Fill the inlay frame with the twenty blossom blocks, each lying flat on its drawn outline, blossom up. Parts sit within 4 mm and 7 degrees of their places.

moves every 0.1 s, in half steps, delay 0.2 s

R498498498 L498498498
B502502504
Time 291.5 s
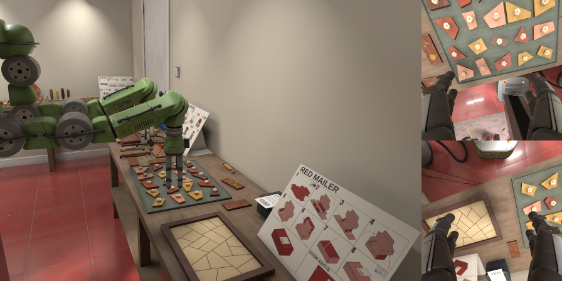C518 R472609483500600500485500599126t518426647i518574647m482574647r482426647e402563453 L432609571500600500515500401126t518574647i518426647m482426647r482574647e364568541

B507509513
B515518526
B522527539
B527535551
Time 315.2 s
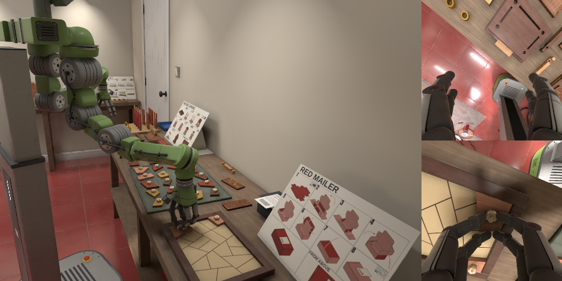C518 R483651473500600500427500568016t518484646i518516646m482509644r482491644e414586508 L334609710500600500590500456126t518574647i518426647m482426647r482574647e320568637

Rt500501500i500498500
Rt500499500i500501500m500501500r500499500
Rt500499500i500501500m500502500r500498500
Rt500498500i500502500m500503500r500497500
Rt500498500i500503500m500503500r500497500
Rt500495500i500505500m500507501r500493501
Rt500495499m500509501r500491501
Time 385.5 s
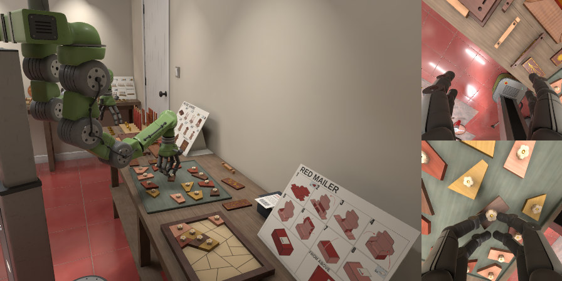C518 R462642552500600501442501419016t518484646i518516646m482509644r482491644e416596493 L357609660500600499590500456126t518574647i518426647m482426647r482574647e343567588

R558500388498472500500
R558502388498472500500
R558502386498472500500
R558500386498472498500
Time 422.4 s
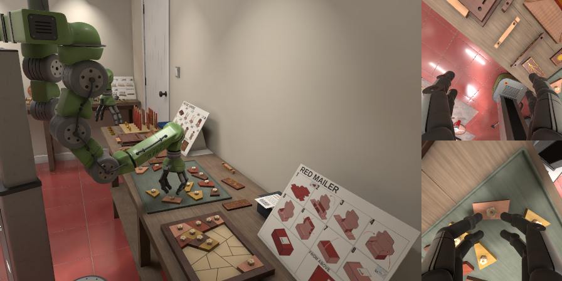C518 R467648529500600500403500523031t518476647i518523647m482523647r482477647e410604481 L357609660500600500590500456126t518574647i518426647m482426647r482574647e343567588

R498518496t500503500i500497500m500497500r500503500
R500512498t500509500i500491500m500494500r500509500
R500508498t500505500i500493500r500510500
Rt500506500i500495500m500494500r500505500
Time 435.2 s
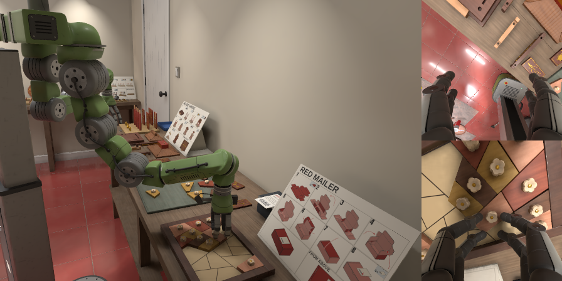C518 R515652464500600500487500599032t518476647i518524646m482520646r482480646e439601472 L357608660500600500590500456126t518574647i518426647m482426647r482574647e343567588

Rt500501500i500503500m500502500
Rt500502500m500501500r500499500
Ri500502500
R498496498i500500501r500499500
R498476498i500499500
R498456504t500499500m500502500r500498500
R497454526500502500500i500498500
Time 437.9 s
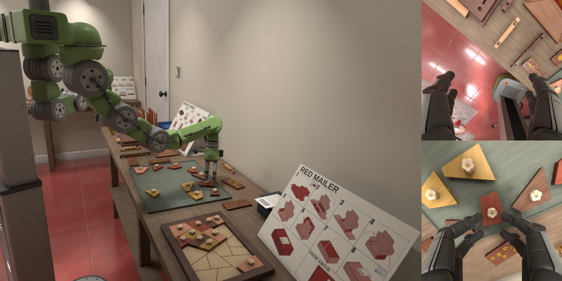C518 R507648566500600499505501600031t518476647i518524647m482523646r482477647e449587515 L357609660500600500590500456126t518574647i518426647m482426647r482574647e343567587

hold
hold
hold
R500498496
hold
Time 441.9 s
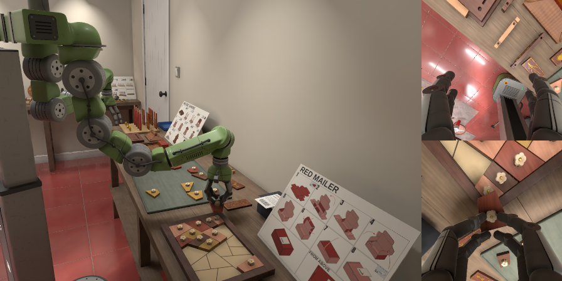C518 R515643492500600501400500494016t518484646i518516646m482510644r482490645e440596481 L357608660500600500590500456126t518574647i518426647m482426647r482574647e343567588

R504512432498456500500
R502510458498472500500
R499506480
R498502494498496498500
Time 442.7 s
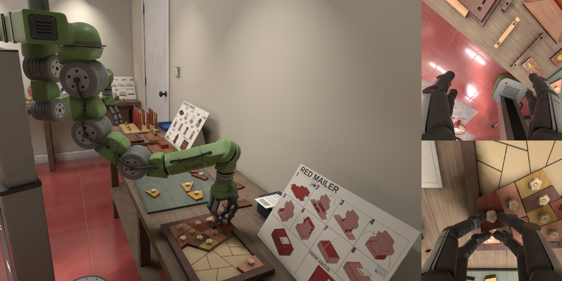C518 R517645475500600500409500458016t518484646i518516646m482510644r482490645e441595476 L357608660500600500590500456126t518574647i518426647m482426647r482574647e343567588

R498498500
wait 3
R498506500500502500500
R498514500500504500500
R498516500
R500512498
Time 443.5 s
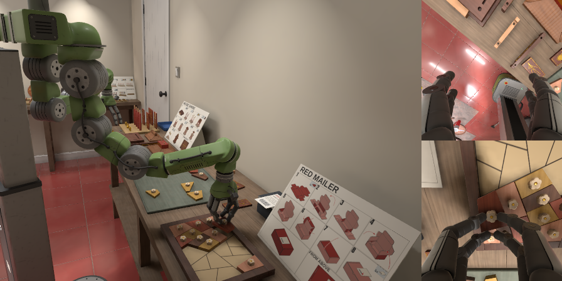C518 R517647476500600500409500459016t518484646i518516646m482510644r482490645e440596476 L357608660500600500590500456126t518574647i518426647m482426647r482574647e343567588

R498510498
R498508498
R498508500
R498508500
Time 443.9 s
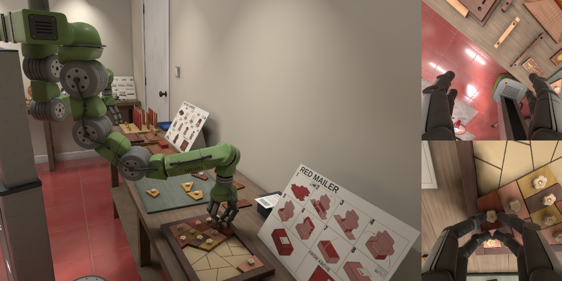C518 R517650476500600500408500460016t518484646i518516646m482510644r482490645e440597476 L357608660500600500590500456126t518574647i518426647m482426647r482574647e343567588

R498508500
R498506500
hold
hold
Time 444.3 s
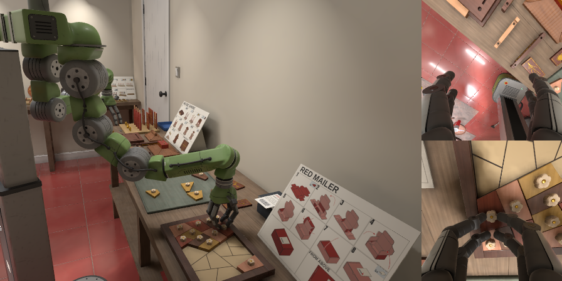C518 R517652476500600500408500460016t518484646i518516646m482510644r482490645e440597476 L357608660500600500590500456126t518574647i518426647m482426647r482574647e343567588

Rt500504499i500495499
Rt500501500i500498500
Rt500499500i500501500m500501500r500499500
Rt500499500i500501500m500502500r500498500
Rt500498500i500502500m500503500r500497500
Rt500498500i500503500m500503500r500497500
Rt500495500i500505500m500504500r500496500
Ri500506500
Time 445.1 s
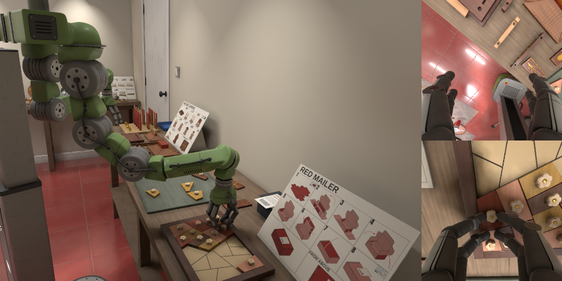C518 R516652476500600500408500460019t518482647i518518646m482512644r482488645e440597476 L357608660500600500590500456126t518574647i518426647m482426647r482574647e343567588

Rt500495499
Ri500504500
Rt500500499i500503500m500501500r500499500
Rt500502500
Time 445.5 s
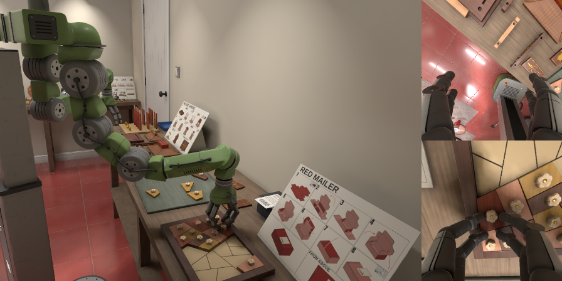C518 R516652476500600500408500460028t518477646i518522646m482515644r482485645e440597476 L357608660500600500590500456126t518574647i518426647m482426647r482574647e343567588

hold
Ri500501501
Rt500501501
R498496498i500500501
R498476498
R496456502t500498500m500504501r500495501
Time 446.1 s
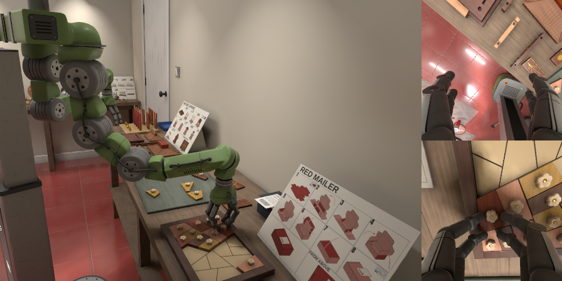C518 R516651476500600500408500460029t518479646i518524647m482516644r482484645e440597476 L357608660500600500590500456126t518574647i518426647m482426647r482574647e343567588

R481456521i500499500m500505502r500494502
R464466545m500506502r500494502
R441480572t500499500r500496501
R425494591t500499500m500503500r500497500
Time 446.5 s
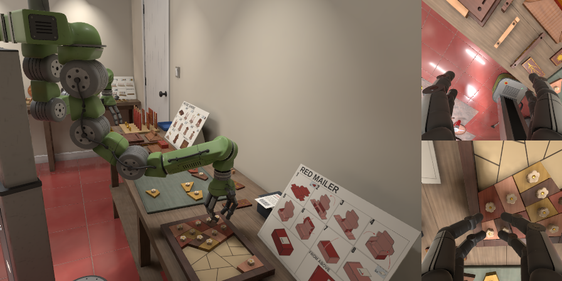C518 R511642483501600500408501460030t518477646i518524647m482521646r482479646e437596477 L358608660500600500590500456126t518574647i518426647m482426647r482574647e343567588

R416500601m500502500r500498500
R416500603
R418500601
R418502601
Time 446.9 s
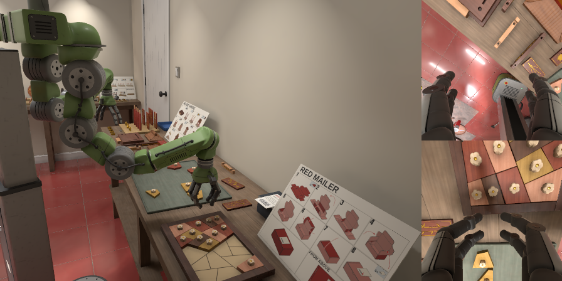C518 R496642502501600499408501460031t518477646i518523647m482523646r482477646e423599481 L357609660500600500590500456126t518574647i518426647m482426647r482574647e343567588

R418502603502502502500
R416502603
R416500601
R416500601
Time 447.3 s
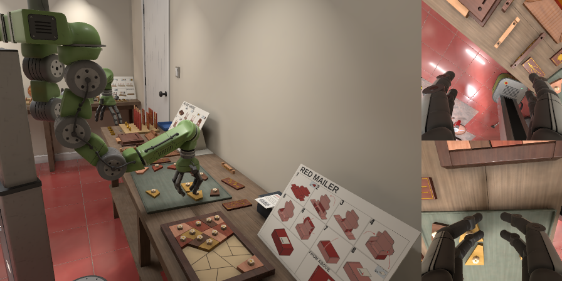C518 R478642524501600499408501461031t518476646i518523647m482523646r482477646e416601483 L357609660500600500590500456126t518574647i518426647m482426647r482574647e343567588

R418500603
R418500601
R418500603
R416500603
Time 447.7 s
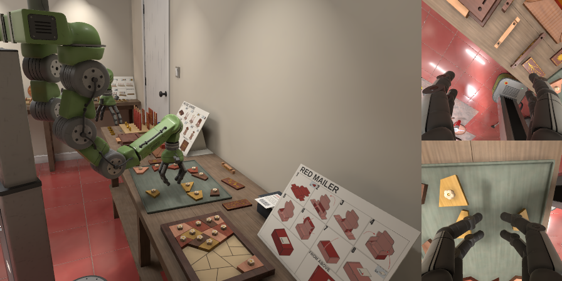C518 R458642549501600499408501461031t518476646i518523647m482523646r482477646e414602488 L357609660500600500590500456126t518574647i518426647m482426647r482574647e343567588

R416498601
R416498601
R418498603
R418498603502502502500
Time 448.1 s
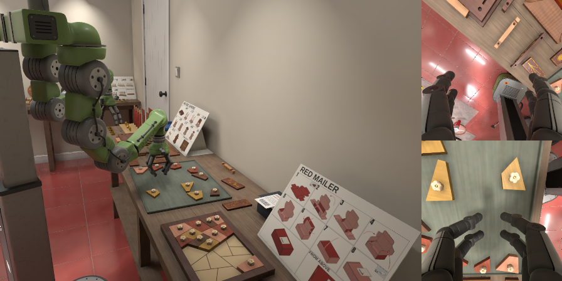C518 R440642571501600499408500461031t518476646i518523647m482523646r482477646e414601500 L357609660500600500590500456126t518574647i518426647m482426647r482574647e343567588

R416500601
R418504599
R427510589
R439514576
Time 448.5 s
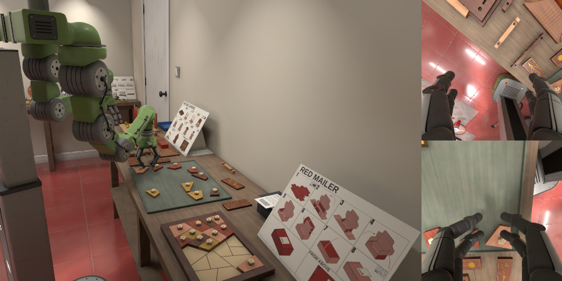C518 R424643590500600498408500461031t518476646i518523647m482523646r482477646e411597517 L357609660500600500590500456126t518574647i518426647m482426647r482574647e343567587

R456518552
R473518531
R488510512
hold
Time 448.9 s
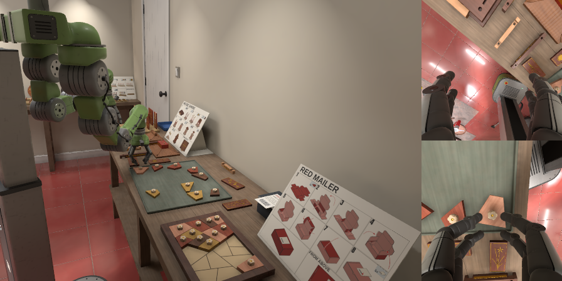C518 R414647603500600498408500461031t518476646i518523647m482523646r482477646e408592527 L357609661500600500590500456126t518574647i518426647m482426647r482574647e343567587

hold
hold
hold
hold
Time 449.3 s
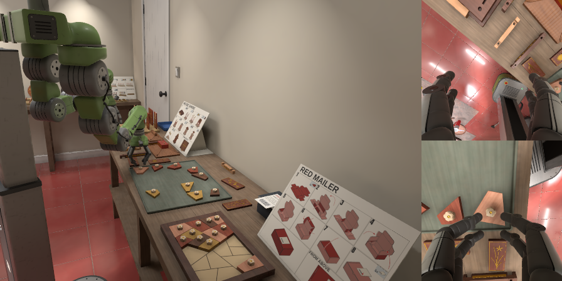C518 R414647603500600500408500461031t518476646i518523647m482523646r482477646e408593527 L357609660500600500590500456126t518574647i518426647m482426647r482574647e343567587

hold
R502500496
hold
R500498498
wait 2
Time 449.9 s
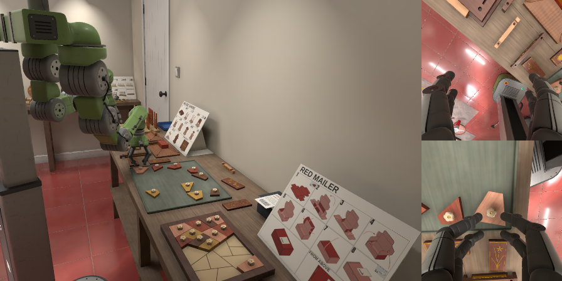C518 R414648603500600500408500461031t518476646i518523647m482523646r482477646e408593527 L357609660500600500590500456126t518574647i518426647m482426647r482574647e343567587

R500508496
R500518496
R502520498
R500518498t500502500i500497500m500498500r500502500
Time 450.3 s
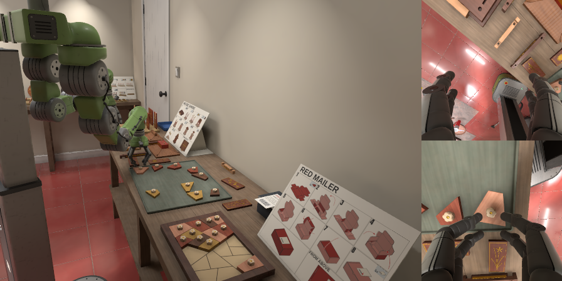C518 R414650603500600499408500461031t518476646i518523647m482523646r482477646e408593526 L357609660500600500590500456126t518574647i518426647m482426647r482574647e343567587

R500512498t500508500i500494500m500492500r500508500
R500506498t500510500m500490500r500510500
Rt500505500i500494500m500496500r500505500
Rt500504500i500494500m500495500r500505500
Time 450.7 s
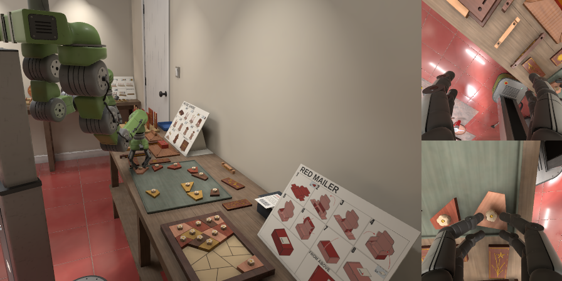C518 R414653603500600499408500461018t518484647i518519647m482516646r482484647e408593527 L357609660500600500590500456126t518574647i518426647m482426647r482574647e343567587

Rt500502499i500496498m500498499r500502499
Rt500505498i500493497m500493498r500506498
Rm500495498
Rt500506498i500492497m500495498r500505498
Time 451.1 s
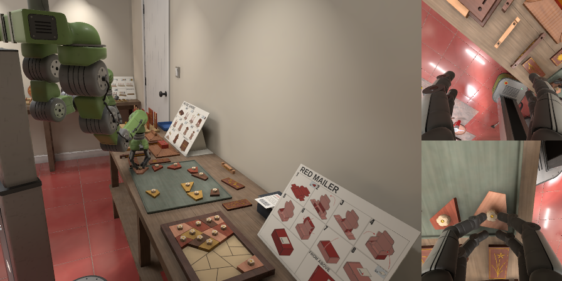C518 R414653603500600500408500461016t518485646i518517647m482512645r482488645e408593526 L357609660500600500590500456126t518574647i518426647m482426647r482574647e343567587

Ri500492498
R500498496
R500494496m500499500r500501500
R500476498
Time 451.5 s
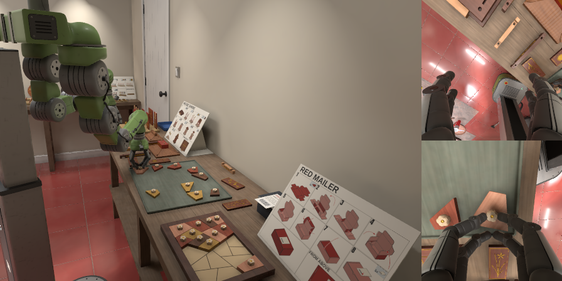C518 R414653603500600500408500461016t518485646i518517647m482509644r482492644e408593526 L357609660500600500590500456126t518574647i518426647m482426647r482574647e343567587

R502456494502502500500
R511450472500510500500
R524460447500520500500
R539476417500534500500
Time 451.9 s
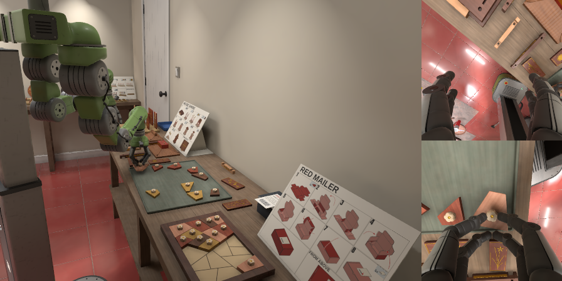C518 R416644600500600501406500466016t518485646i518517647m482508644r482492644e408594524 L357609661500600499590500456126t518574647i518426647m482426647r482574647e343567587

R552490394498544500500
R556498384498548500500
R556500384498548500500
R556502384496548500500
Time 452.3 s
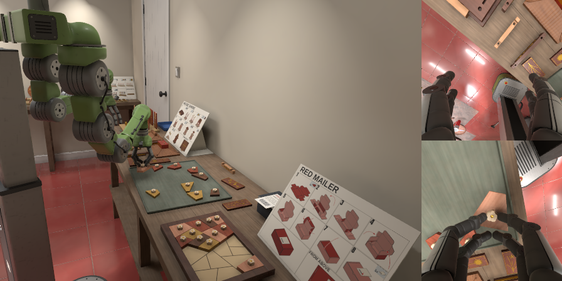C518 R427642578500600502400500498016t518485646i518517647m482508644r482492644e411601507 L357608660500600499590500456126t518574647i518426647m482426647r482574647e343567587

R556502384496550500500
R556502384496550500500
R556502382498548500500
R558502382498548500500
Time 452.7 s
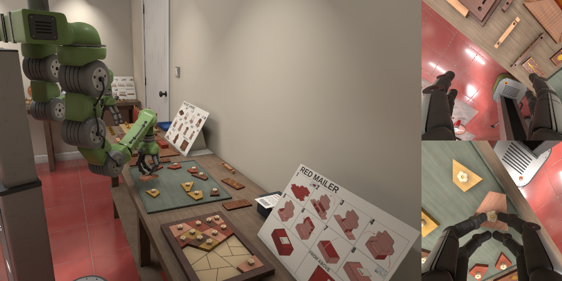C518 R437642557500600501404499529016t518485646i518517647m482508644r482492644e409605489 L357609660500600499590500456126t518574647i518426647m482426647r482574647e343567588

R558502382496550500500
R556502384496550500500
R556502382498548500500
R556502382498548500500
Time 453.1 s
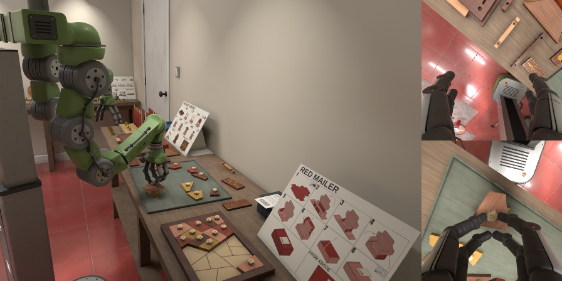C518 R452642529499600501424499565016t518485646i518517647m482508644r482492644e404605476 L357609660500600500590500456126t518574647i518426647m482426647r482574647e343567588

R556502382496550498500
R556502384496550498500
R556502382496548500500
R556500382496548500500
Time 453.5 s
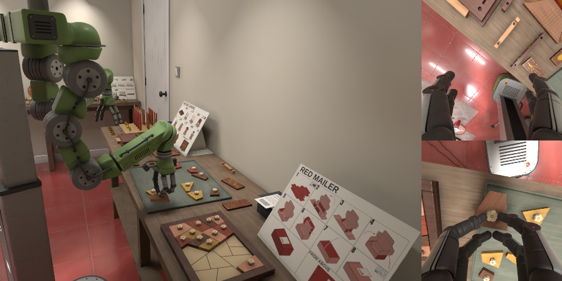C518 R462642507500600501448499586016t518485646i518517647m482508644r482492644e398605473 L357609660500600500590500456126t518574647i518426647m482426647r482574647e343567588

R556500382498550500500
R556502382498550500500
R556500382496548500500
R556500382496548498500
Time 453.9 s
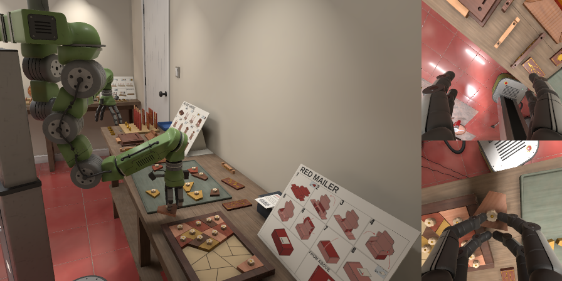C518 R476642479499600502487498599016t518485646i518517647m482508644r482492644e403605476 L357609660500600500590500456126t518574647i518426647m482426647r482574647e343567588

R556500382496548498500
R554500382498550500500
R554502384498548500500
R550506396498544500500
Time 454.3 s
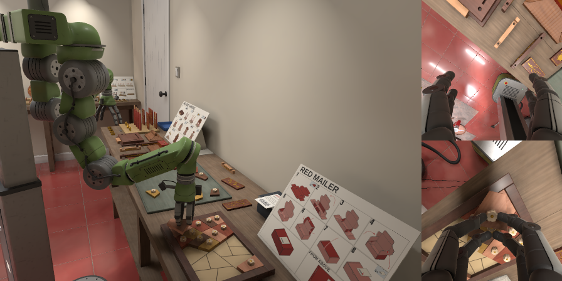C518 R489643455500600501523499597016t518485646i518517647m482508644r482492644e417605473 L357609660500600500590500456126t518574647i518426647m482426647r482574647e343567588

R541508411496536500500
R528510435496526500500
R515510461498516498500
R507506482498508498500
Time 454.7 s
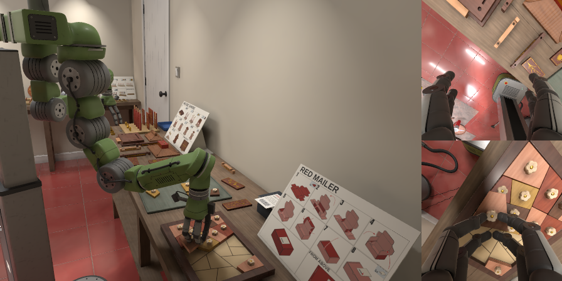C518 R497645439499600501543500590016t518485646i518517647m482508644r482492644e429604466 L358608660500600500590500456126t518574647i518426647m482426647r482574647e343567588

R500500494
hold
hold
hold
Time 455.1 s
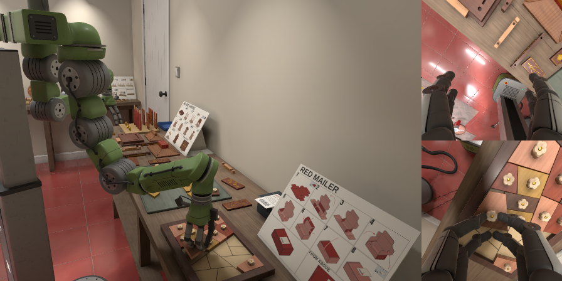C518 R498645437500600500547500588016t518485646i518517647m482508644r482492644e429604465 L357608660500600500590500456126t518574647i518426647m482426647r482574647e343567588

hold
R498500500
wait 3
R498508500
R498516498
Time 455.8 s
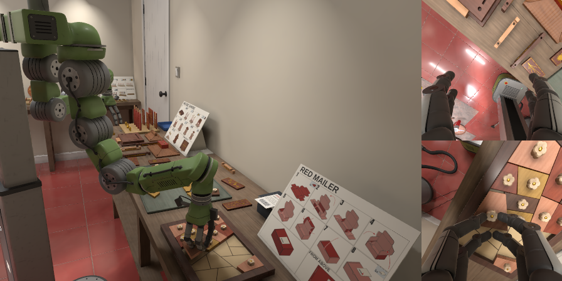C518 R498645437500600500547500588016t518485646i518517647m482508644r482492644e429604466 L357608660500600500590500456126t518574647i518426647m482426647r482574647e343567588

R498518498
R498516500
R496514500
R496512502
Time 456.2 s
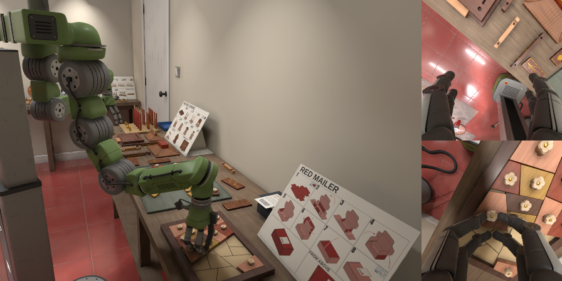C518 R498649437500600500547500588016t518485646i518517647m482508644r482492644e429605466 L357608660500600500590500456126t518574647i518426647m482426647r482574647e343567588

R496508502
R496506502
hold
hold
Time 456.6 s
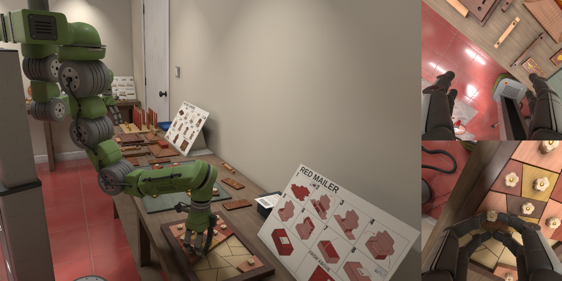C518 R497651438500600500547500589016t518485646i518517647m482508644r482492644e428606466 L357608660500600500590500456126t518574647i518426647m482426647r482574647e343567588

Rt500504499i500494498
Rt500501500i500498500
Rt500499500i500501500m500501500r500499500
Rt500499500i500502500m500502500r500498500
Rt500498500i500502500m500503500r500497500
Rt500498500i500503500m500503500r500497500
Rt500494500i500506500m500508501r500492501
Rt500493500i500507500m500509502r500491502
Rt500493500i500507500m500508502r500491502
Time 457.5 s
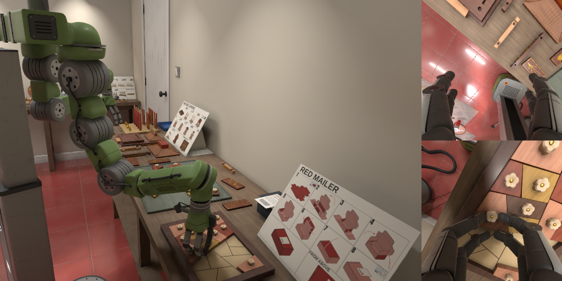C518 R497652438500600500547500588023t518481647i518520646m482514644r482487645e428606466 L357608660500600500590500456126t518574647i518426647m482426647r482574647e343567588

Rm500506502
Rt500497500r500496501
Rt500501500i500501501
Ri500498500m500499500r500502500
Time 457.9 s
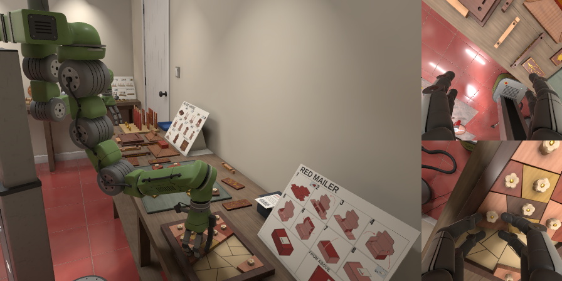C518 R497652438500600500547500588033t518476647i518525646m482520646r482479646e427606466 L357608660500600500590500456126t518574647i518426647m482426647r482574647e343567588

Rt500506498i500493498m500495498r500507498
Rt500505499i500493498
R500496498t500501501i500498501m500503501r500497501
R500476498
R496456504500502500500t500496501i500504502m500507502r500492502
R485454523500504500500i500503500r500496500
